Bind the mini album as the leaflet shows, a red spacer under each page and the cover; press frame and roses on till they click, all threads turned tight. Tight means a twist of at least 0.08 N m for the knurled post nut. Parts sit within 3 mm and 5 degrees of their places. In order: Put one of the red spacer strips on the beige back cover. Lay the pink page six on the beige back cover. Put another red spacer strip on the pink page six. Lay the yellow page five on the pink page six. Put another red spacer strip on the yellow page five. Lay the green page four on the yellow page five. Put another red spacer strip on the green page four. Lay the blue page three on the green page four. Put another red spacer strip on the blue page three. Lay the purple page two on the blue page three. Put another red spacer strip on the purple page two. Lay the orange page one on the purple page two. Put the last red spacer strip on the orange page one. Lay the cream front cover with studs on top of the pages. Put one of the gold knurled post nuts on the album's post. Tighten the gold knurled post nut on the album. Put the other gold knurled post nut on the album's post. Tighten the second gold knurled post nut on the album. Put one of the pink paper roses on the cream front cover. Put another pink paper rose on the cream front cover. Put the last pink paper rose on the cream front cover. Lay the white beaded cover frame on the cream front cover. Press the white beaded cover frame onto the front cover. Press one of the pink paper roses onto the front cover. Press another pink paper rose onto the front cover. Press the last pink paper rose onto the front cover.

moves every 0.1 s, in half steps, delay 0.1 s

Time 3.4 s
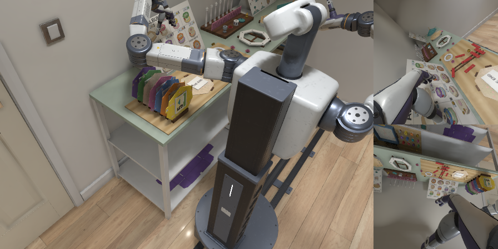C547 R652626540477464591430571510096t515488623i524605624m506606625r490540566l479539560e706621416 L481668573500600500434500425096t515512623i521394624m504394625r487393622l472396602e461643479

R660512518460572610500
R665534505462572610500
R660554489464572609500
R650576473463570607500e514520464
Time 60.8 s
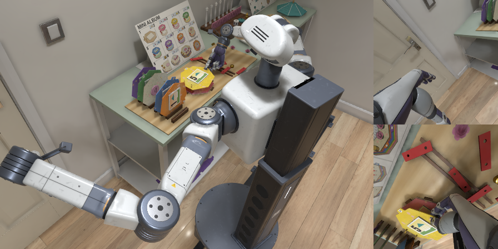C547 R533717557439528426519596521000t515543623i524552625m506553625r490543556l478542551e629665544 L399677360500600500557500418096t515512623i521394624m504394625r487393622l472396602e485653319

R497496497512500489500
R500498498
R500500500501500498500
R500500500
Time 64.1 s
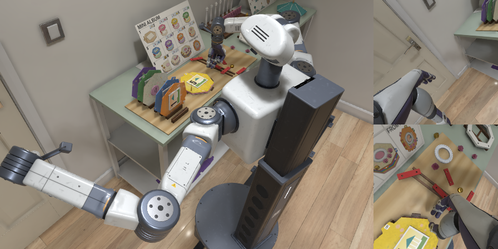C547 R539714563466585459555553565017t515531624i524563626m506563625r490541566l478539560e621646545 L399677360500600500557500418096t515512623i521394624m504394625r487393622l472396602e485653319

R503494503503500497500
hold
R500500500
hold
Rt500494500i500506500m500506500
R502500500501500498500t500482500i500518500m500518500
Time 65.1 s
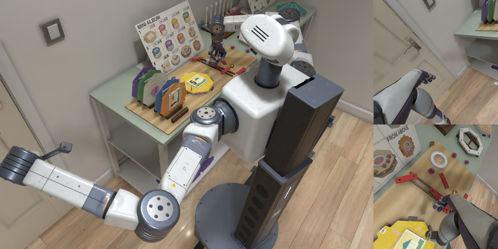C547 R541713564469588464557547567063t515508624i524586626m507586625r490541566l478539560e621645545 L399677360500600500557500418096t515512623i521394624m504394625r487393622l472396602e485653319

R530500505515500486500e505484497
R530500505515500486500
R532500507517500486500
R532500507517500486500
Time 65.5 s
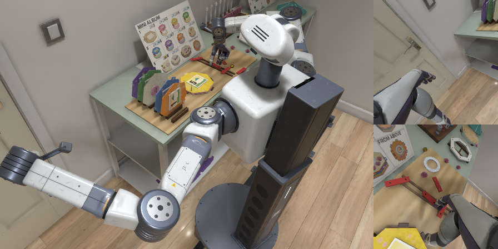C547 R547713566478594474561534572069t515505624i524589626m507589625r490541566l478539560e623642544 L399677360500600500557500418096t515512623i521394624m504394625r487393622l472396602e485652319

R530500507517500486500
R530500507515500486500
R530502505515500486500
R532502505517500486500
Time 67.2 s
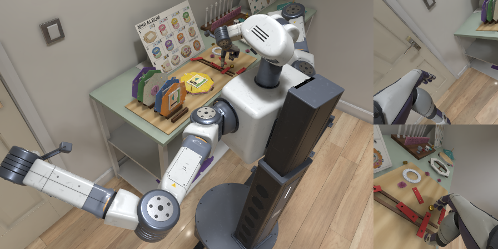C547 R562714570500600500565500576069t515505624i524589626m507589625r490541566l478539560e624640543 L399677360500600500557500418096t515512623i521394624m504394625r487393622l472396602e485653319

R500534500
R498542500
R498544500
R500538500t500507501i500497500m500495500
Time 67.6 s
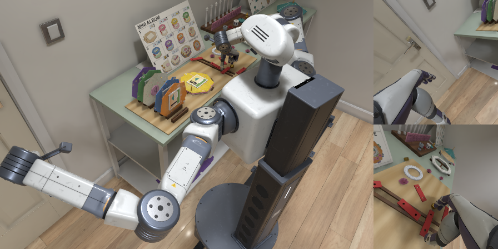C547 R562720570500600500565500576069t515505624i524589626m507589625r490541566l478539560e623642544 L399677360500600500557500418096t515512623i521394624m504394625r487393622l472396602e485653319

R500526500
R500516500t500506500i500496500m500495500
Ri500496500m500495500
R500504500t500498500i500496500m500499500
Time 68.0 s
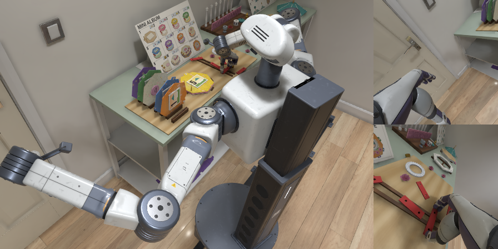C547 R562724570500600501565499576059t515510624i524585626m507584625r490541566l478539560e622645545 L399677360500600500557500418096t515512623i521394624m504394625r487393622l472396602e485653319

Rt500498500i500496500
Ri500496500
Ri500496500
Ri500495500m500501500
Ri500495500
Ri500498500
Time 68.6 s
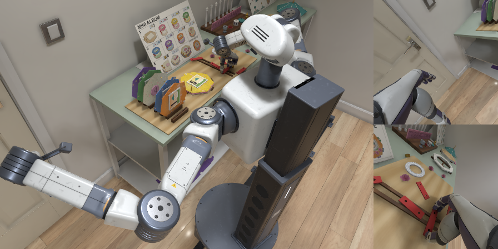C547 R562725570500600501565499576058t515508624i524580626m506584625r490541566l478539560e622645545 L399677360500600500557500418096t515512623i521394624m504394625r487393622l472396602e485653319

Rt500506500i500498500m500497500
Rt501512499i499495499m500494499r500500497l501500497
Rt501516499i499493499m500492499
R502498500r500500497
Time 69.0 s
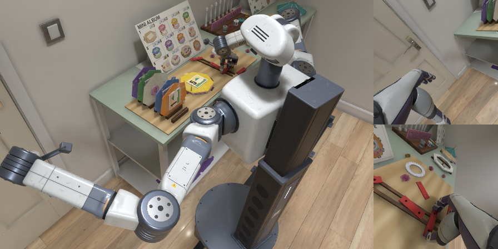C547 R562725570500600501565499576058t515508624i524579626m506583625r490541565l479539559e622645545 L399677360500600500557500418096t515512623i521394624m504394625r487393622l472396602e485653319

R502488500498498500500r500500497l501501497
R495474495498494500500e505482497
R485458489500488500500r500500497l500500498e503474495
R473456480500478500500r500500497l500500498e497472495
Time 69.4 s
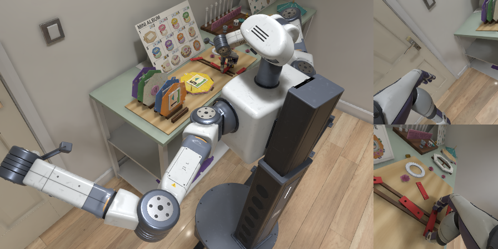C547 R562721569500600500563500578057t514509624i524580626m507583625r490541560l479540555e623642544 L399677361500600500557500418096t515512623i521394624m504394625r487393622l472396602e485652319

R462466470500468500500
R454474463500462500500r500501498l500501498
R452476462500458500500
R452478462500456500500
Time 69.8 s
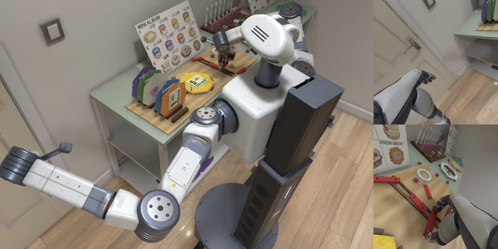C547 R555715564500600500548500588057t514509624i524580626m507583625r490541558l479540553e622639543 L399677360500600500558500418096t515512623i521394624m504394625r487393622l472396602e485653319

R450478462500456500500r499501499l500501499
R450480462500458500500e485482497
R450484460498458500500e485482497
R450490460498458500500e481486498
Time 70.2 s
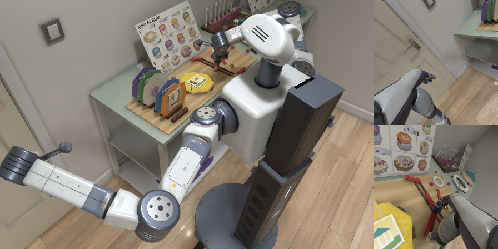C547 R546711557500600500520500598057t514509624i524580626m507583625r490542557l478541551e619637543 L399677360500600500557500418096t515512623i521394624m504394625r487393622l472396602e485653319

R449494458500458500500e479492499
R447496459500458502500e477494499
R447498457500458502500
R448496461500458500500
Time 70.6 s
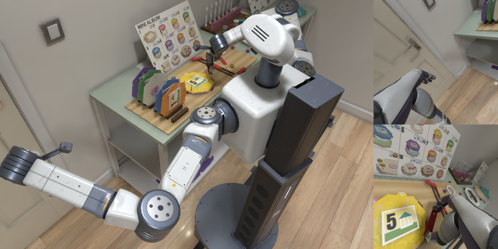C547 R534709548500600500488500599057t514509624i524580626m507583625r490542557l478542551e614634543 L399677360500600500557500418096t515512623i521394624m504394625r487393622l472396602e485652319

R449498458500456500500
R449498458498456500500
R449498458498458500500e479496499
R448498461500458500500e475494498
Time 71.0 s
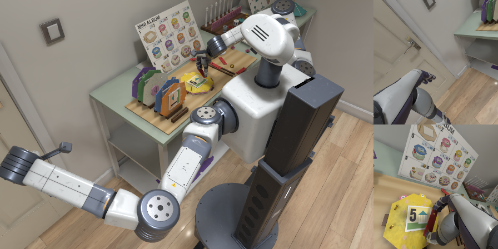C547 R524709540500600500460500591057t514509624i524580626m507583625r490542557l478542551e609634543 L399677360500600500557500418096t515512623i521394624m504394625r487393622l472396602e486652319

R447496459500458502500e475496498
R447496459500458502500e473502498
R450496460500460500500e473500498
R457498467500464500500e477500497
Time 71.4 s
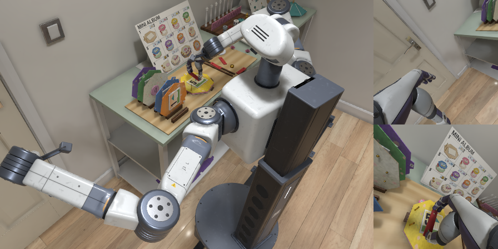C547 R515708533500600500438500579057t514509624i524580626m507583625r490542557l478542551e605634542 L399677360500600500557500418096t515512623i521394624m504394625r487393622l472396602e485652319

R467498475498472500500
R480500486499484502500
hold
R500500498
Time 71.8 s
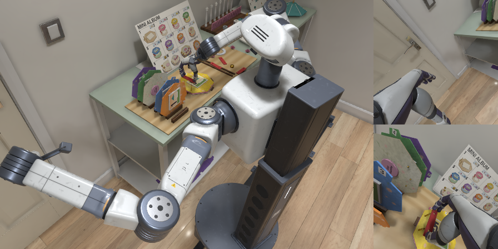C547 R509708527500600500424500565057t514509624i524580626m507583625r490542557l478542551e601634542 L399677360500600500557500418096t515512623i521394624m504394625r487393622l472396602e485653319

R500500500500500500500
R500500500
hold
hold
R500506500
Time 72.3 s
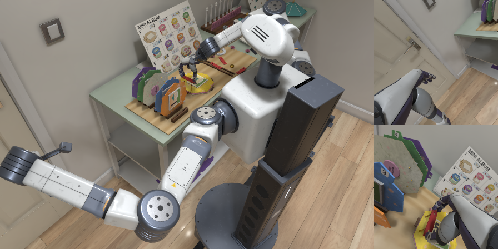C547 R508708527500600500424500565057t514509624i524580626m507583625r490542557l478542551e601634542 L399677360500600500557500418096t515512623i521394624m504394625r487393622l472396602e485653319

R498512500500502500500
R495522503498504500500
R495530503498504500500
R495536503497504503500
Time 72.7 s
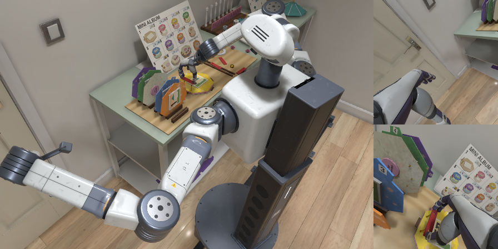C547 R508711527500600499425500566057t514509624i524580626m507583625r490542557l478542551e600636542 L399677360500600500557500418096t515512623i521394624m504394625r487393622l472396602e485653319

R499540502
R500544502495500505500e499526506
R500544502495500505500r500501499
R503540503t500508500i500498500m500498500r500500501l501499501
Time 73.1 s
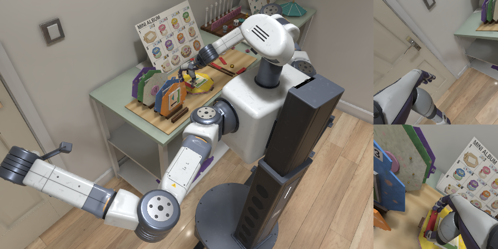C547 R507719527497600496425500567051t517514624i523578625m507581625r490542556l478542551e599641544 L399677360500600500558500418096t515512623i521394624m504394625r487393622l472396602e486652319

R503530503496500501500t498498500i500505500m500503500r500499506l501498503
Rt497487500i500512500m500509500l500498504
Rt496487500i500511500r500499503l500499506
Rt496490500r500498504
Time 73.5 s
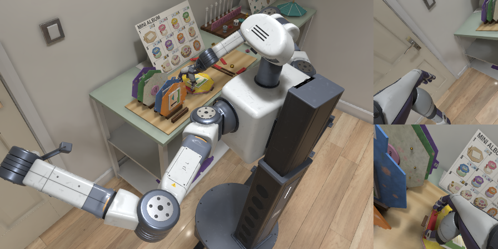C547 R507723528496600495426501567065t516507625i523587625m507587625r490541562l478539556e600644544 L399677360500600500557500418096t515512623i521394624m504394625r487393622l472396602e486652319

Rt499496500l501500504
Rt500499500r500500502
Rt501501500r500501501
R500500500r500501501
R500494500t500501500
R500486500
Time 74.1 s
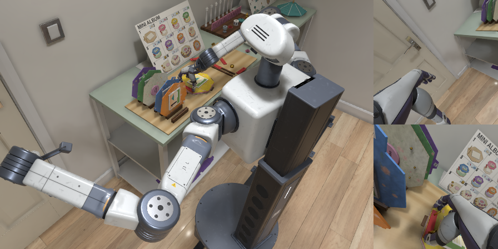C547 R507723528496600495425501567070t515504625i523588625m507588625r490540565l479539560e600644544 L399677360500600500557500418096t515512623i521394624m504394625r487393622l472396602e486652319

R500464500
R500442498
R497418495502500501500t500511500i500489500m500488500e510452489
R496404491504500501500e509442486
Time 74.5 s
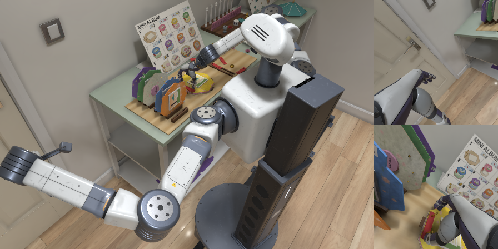C547 R507716528496600495425501567069t515504625i523588625m507588625r490540566l479539560e601641544 L399677360500600500557500418096t515512623i521394624m504394625r487393622l472396602e486652319

R491396488504500501500t500511500i500489500m500488500e506438482
R484396485504498501500t500510500i500488500m500488500e499442480
R468406487504498501500t500510500i500488500m500488500e483450479
R449418491504498501500t500510500i500487500m500488500e464458478
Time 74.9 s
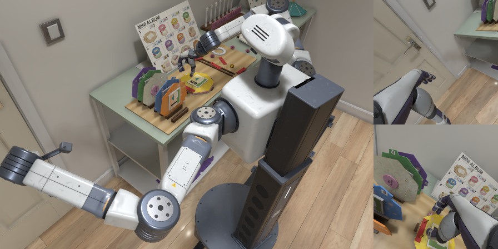C547 R506697526495600498425498566041t515518625i523574626m507573625r490540566l479539560e602629541 L399677360500600500557500418096t515512623i521394624m504394625r487393622l472396602e486652319

R427432496504500501500t500511500i500494500m500495500
R410442501504500501500t500502500m500499500
R403450498505498503500t500505499i500496499m499496499r500500499l500500499
R402456494507498503500t500504500i500498500m500498500r500500501
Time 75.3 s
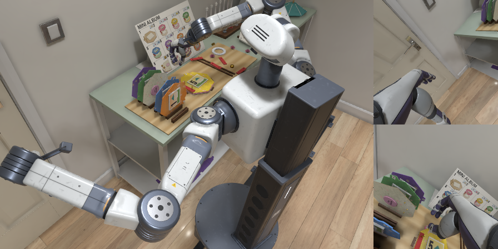C547 R493683525494600500425496566019t515529625i524563626m507563625r490540566l479539560e593623536 L399677360500600500557500418096t515512623i521394624m504394625r487393622l472396602e486652319

R409466480t500505499i500497499m500499499r500500501e417488462
R415476462505500503500t500502500i500501500m500501500e418488456
R421488444505498503500i500501500e421492453
R432498436507498503500m500500501l500500501e427498453
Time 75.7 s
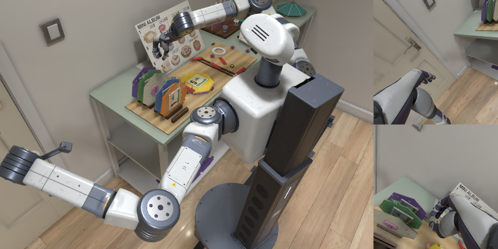C547 R475676521494600503424493565012t515533624i524560625m506561624r490540566l479539559e577621529 L399677360500600500557500418096t515512623i521394624m504394625r487393622l472396602e486652319

R448502442e441498460
R466504459
R482502477
R494502491500500502500
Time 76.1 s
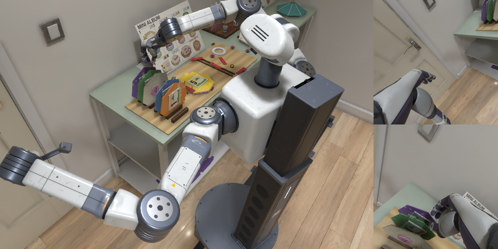C547 R463676510493600506424490564013t515533624i524561625m506561625r490540567l478539560e564621520 L399677360500600500557500418096t515512623i521394624m504394625r487393622l472396602e486652319

hold
hold
hold
R500508500
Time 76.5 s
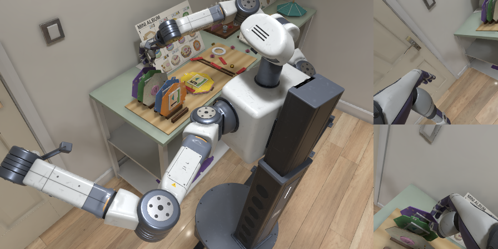C547 R463676509492599507424490564013t515533624i524561625m506561625r490540567l478539560e564621520 L399677360500600500557500418096t515512623i521394624m504394625r487393622l472396602e486652319

R502518500
R502534500
R502546500
R501550498
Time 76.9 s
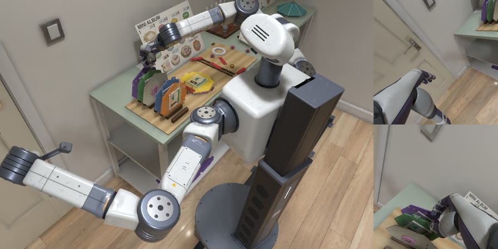C547 R463680509492599507424490564013t515533624i524561625m506561625r490540567l478539560e563622521 L399677360500600500557500418096t515512623i521394624m504394625r487393622l472396602e486652319

R501544498t500505500i500496500m500495500
R500530500
R500518500t500505500i500495500m500494500e497500497
R500508500t500504500i500495500m500494500e497496495
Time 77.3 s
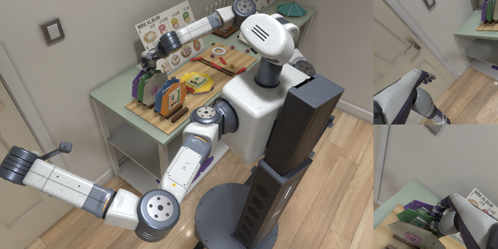C547 R463688509492599507424490564005t515537624i524558625m506557626r490540567l478539560e562626522 L399677360500600500557500418096t515512623i521394624m504394625r487393622l472396602e486652319

Rt500504500i500495500m500494500e497498497
Ri500495500m500498500
Rt502520491i498491496m499490494r500500498l501500498
Rt506539477i495482490m498481487r500500497
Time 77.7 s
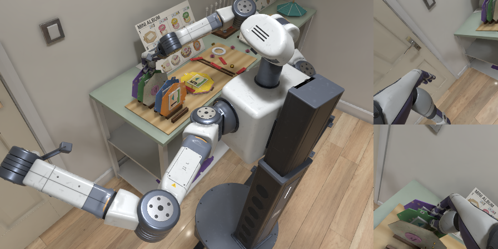C547 R463688509492599507424489564000t515540625i524552626m506552626r490540566l479539560e562626522 L399677360500600500558500418096t515512623i521394624m504394625r487393622l472396602e486652319

Rt509550461i493475484m497474481r500500497l501500497
Rt509548463i493476485r500500497
Rt509548463i492475485m497474481r500500497l501500497
Rm497473481r500500497
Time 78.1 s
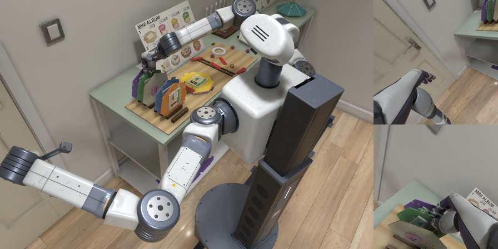C547 R463688509492599507424489564000t515542623i524552625m506552625r490540563l479539557e562626522 L399677360500600500557500418096t515512623i521394624m504394625r487393622l472396602e485652319

R502496500i493474485r500500497l500500498
R502490500r500500497l500500498
R505476505
R511460512r500501498l500501498
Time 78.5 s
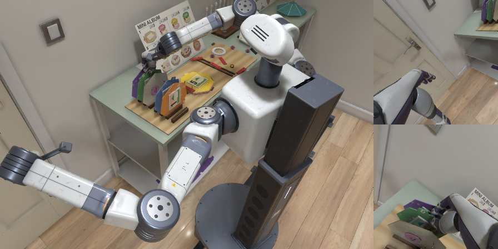C547 R464687509492599507424489564000t515542623i524552625m506552625r490540559l479539553e563625522 L399677360500600500557500418096t515512623i521394624m504394625r487393622l472396602e485652319

R522444526
R536436541
R551438558r499501499l500501499e564472526
R562446574e577476531
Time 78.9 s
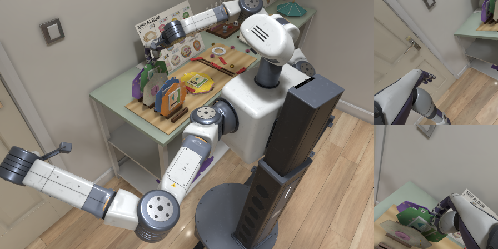C547 R470675516492599507424489564000t516542623i524553625m506552625r490541557l479541552e572620526 L399677360500600500557500418096t515512623i521394624m504394625r487393622l472396602e485652319

R571462584e585488538
R577474591i493473484r500501499l500501499e590502541
R576484589498502499500e587508537
R572490582493506497500e579512531
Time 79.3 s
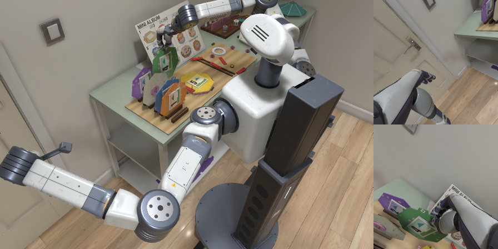C547 R484669533492599506424490564000t516542623i524553625m506552625r490542556l478542551e589619533 L399677360500600500557500418096t515512623i521394624m504394625r487393622l472396602e485653319

R563494566487510499500e563514524
R553500549481516498500e549514517
R544506537475520498500e534514513
R537508528470524495500t508547465r500501500e525514511
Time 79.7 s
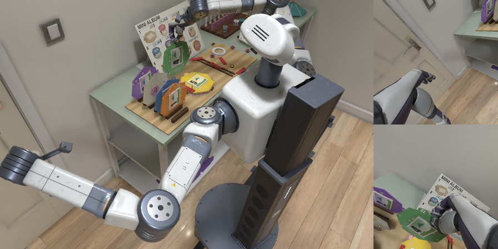C547 R494669543493600498429497570000t516542623i524553625m506552625r490542556l478542551e598621536 L399677360500600500557500418096t515512623i521394624m504394625r487393622l472396602e486652319

R534508523466526496500e519514510
R530510516466526496500e516514509
R530512514467526498500e516516509
R527514512467526498500e516516509
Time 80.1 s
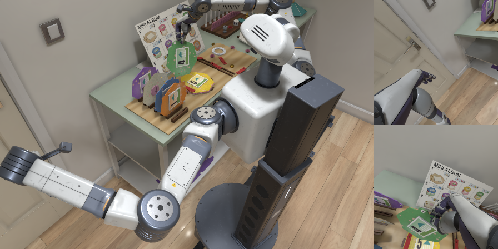C547 R501671546493597477442515580000t515542623i524553625m506552625r490543556l478542551e602624538 L399677360500600500557500418096t515512623i521394624m504394625r487393622l472396602e485652319

R527516512467526498500
R527518512466526496500
R530522514466526496500
R532526515467526498500
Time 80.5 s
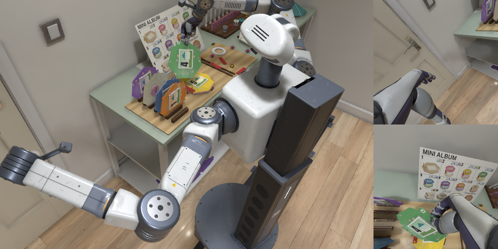C547 R506674548489590457457535583000t515542623i524553625m506552625r490543556l478542551e605628540 L399677360500600500557500418096t515512623i521394624m504394625r487393622l472396602e486652319

R535528517467526498500
R534532515467526498500
R532532515466526496500
R532536513464526496500
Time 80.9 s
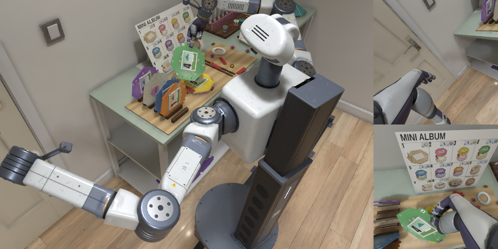C547 R512679550481578441473554580000t515542623i524553625m506552625r490543556l478542551e610633542 L399677360500600500557500418096t515512623i521394624m504394625r487393622l472396602e486652319

R531538511465524498500
R531540511467526498500
R531542511467526498500e526530506
R531542511466526496500e526530504
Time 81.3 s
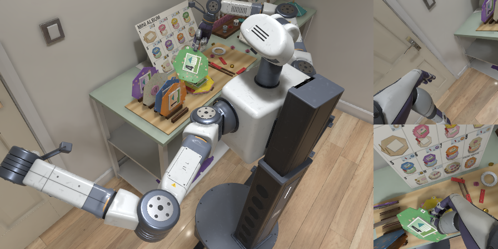C547 R518686552471563428487572568000t515542623i524553625m506552625r490543556l478542551e615640544 L399677360500600500557500418096t515512623i521394624m504394625r487393622l472396602e486652319

R533544511467526498500e528530504
R533546511467526498500
R534548513467526498500
R533546511467524498500
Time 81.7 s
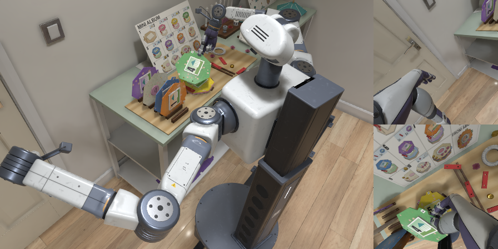C547 R524694554459547422499586551000t515542623i524553625m506552625r490543556l478542551e620646545 L399677360500600500557500418096t515512623i521394624m504394625r487393622l472396602e486653319

R533546511467524498500
R533546511466526496500
R531544511469524497500
R529540508470522497500
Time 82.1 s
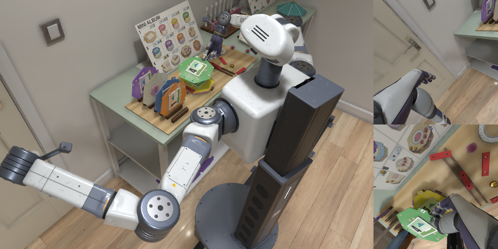C547 R530702556446530421508595530000t515542623i524553625m506552625r490543556l478542551e626654545 L399677360500600500557500418096t515512623i521394624m504394625r487393622l472396602e485652319

R522532505477518499500
R515522503485512499500
R509512502492506500500
hold
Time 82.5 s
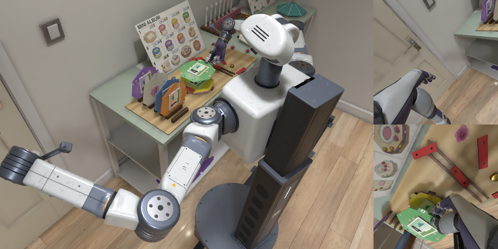C547 R534708557438519424512598515000t515542623i524553625m506552625r490543556l478542551e630659544 L399677360500600500557500418096t515512623i521394624m504394625r487393622l472396602e485652319

Rm497473480
hold
hold
R500508500504500499500
R500516500508500500500
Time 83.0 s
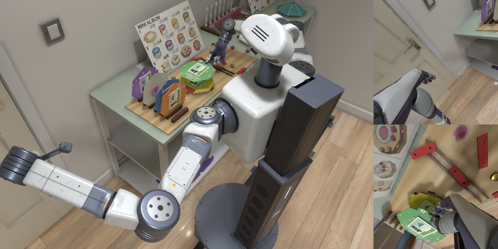C547 R534708557438519424512598515000t515542623i524553625m506552625r490543556l478542551e630659544 L399677360500600500557500418096t515512623i521394624m504394625r487393622l472396602e485652319

R500522500508500500500e504496501
R500520500508500500500
R500518502
R500518500
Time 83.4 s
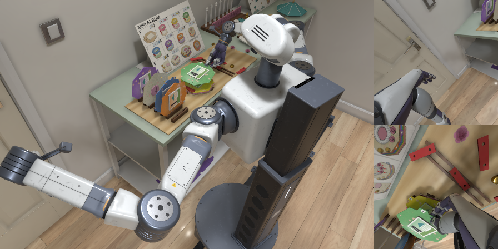C547 R534712557438523425512597520000t515542623i524553625m506552625r490543556l478542551e630659544 L399677360500600500557500418096t515512623i521394624m504394625r487393622l472396602e485652319

R500518502t508546466
R500514500
R500512500
R500510498
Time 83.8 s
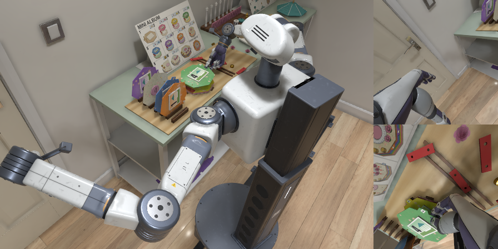C547 R534715557438524425512597521000t515542623i524553625m506552625r490543556l478542551e630660544 L399677360500600500557500418096t515512623i521394624m504394625r487393622l472396602e486652319

R500508500
R500506502502500500500
R500502500507500496500
R497498497510500491500
